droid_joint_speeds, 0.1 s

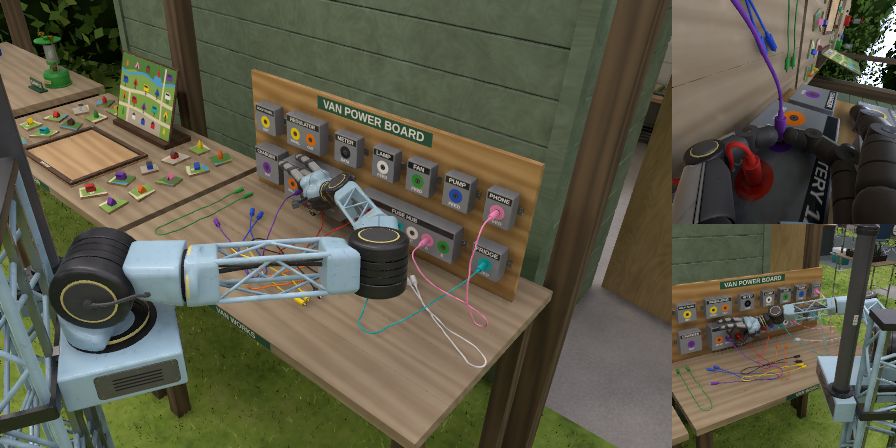R joints 15 92 77 97 -37 21 -69, 601 598 112, -19 89 -41, -20 37 91, 5, tips 0 -20 160, 30 94 176, 0 9 163, -30 94 176. Torso joints 534. Base. Camera 178 -888 985, 29 79 -54, 94 -34 1

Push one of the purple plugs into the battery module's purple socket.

[-0.03, 0.03, 0.02, -0.09, 0.01, 0.06, -0.02, 1.00, 0.000, 0.000, 0.000, 0.000, 0.000, 0.000, 0.000, 0.000, 0.000, 0.000, 0.000, 0.000, 0.000, 0.000, 0.000, 0.00]
